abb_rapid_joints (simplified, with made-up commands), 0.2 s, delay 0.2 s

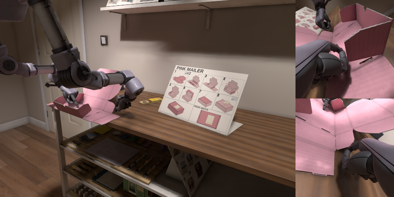R joints 8 12 77 55 -68 -75, 464 -244 808, 7 11 -99, 48 87 13, 0, tips 33 78 95, 26 105 123, 5 41 64, -11 37 59, -27 36 54. L joints 9 -2 76 42 -84 -90, 422 117 802, 1 -13 -99, -6 99 -13, 0, tips 33 -78 94, 26 -110 122, 5 -40 64, -11 -38 58, -27 -36 54. Torso joints 673. Base. Camera -379 -879 1217, 84 47 -29, 49 -87 2
T_ROB_R: MoveAbsJ [7.6,12.4,77.0,55.2,-68.0,-74.8], v10, fine, tool0;
T_ROB_R: g_MoveTo 0.0;
T_ROB_R: Set_thumb [32.6,78.4,94.5];
T_ROB_R: Set_index [25.9,104.7,123.0];
T_ROB_R: Set_middle [5.0,40.6,64.2];
T_ROB_R: Set_ring [-11.2,37.1,59.0];
T_ROB_R: Set_little [-26.8,36.0,54.4];
T_ROB_L: MoveAbsJ [9.4,-2.5,75.7,42.5,-83.8,-90.5], v10, fine, tool0;
T_ROB_L: g_MoveTo 0.0;
T_ROB_L: Set_thumb [32.9,-78.3,94.2];
T_ROB_L: Set_index [26.4,-109.7,122.0];
T_ROB_L: Set_middle [5.0,-40.1,63.7];
T_ROB_L: Set_ring [-11.3,-37.8,58.4];
T_ROB_L: Set_little [-26.9,-36.3,54.1];
Set_torso [672.7];
Set_base [0.0,0.0,0.0];

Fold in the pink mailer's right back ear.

T_ROB_R: MoveAbsJ [5.9,11.3,81.6,54.5,-73.7,-76.6], v150, fine, tool0;
T_ROB_R: Set_index [26.4,111.2,120.4];
T_ROB_R: Set_middle [5.0,40.7,64.2];
T_ROB_R: Set_ring [-10.8,37.2,58.9];
T_ROB_R: Set_little [-26.8,36.0,54.3];
T_ROB_L: MoveAbsJ [8.9,-3.6,75.3,38.5,-82.3,-90.1], v80, fine, tool0;
T_ROB_L: Set_index [24.5,-92.6,125.5];
T_ROB_L: Set_middle [5.0,-40.2,63.7];
T_ROB_L: Set_ring [-11.1,-37.8,58.3];
T_ROB_L: Set_little [-26.7,-36.4,54.8];
Set_torso [671.9];
Set_base [0.0,0.1,0.0];
